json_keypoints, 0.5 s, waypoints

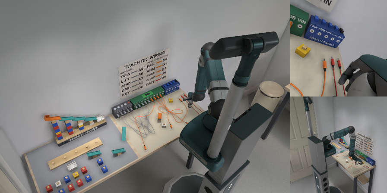R 429 -241 64, 6 6 -100, 74 -67 0, 16, tips 17 25 106, 17 68 108, 6 44 73. Base. Camera -348 838 1449, 53 -45 -71, -63 -77 1
{"arm": {"points": [421.5, -248.6, 183.8, 415.3, -228.9, 64.2, 442.0, -253.2, 64.3], "thumb": [17.2, 25.0, 106.4], "index": [17.4, 68.4, 108.0], "middle": [6.2, 43.8, 72.6]}, "base": [0.0, 0.0, 0.000]}

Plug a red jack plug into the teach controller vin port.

{"arm": {"points": [504.3, -336.1, 173.0, 495.0, -317.8, 53.1, 524.4, -344.8, 53.3], "thumb": [16.7, 22.9, 106.4], "index": [16.9, 70.6, 108.0], "middle": [6.3, 43.9, 74.0]}}
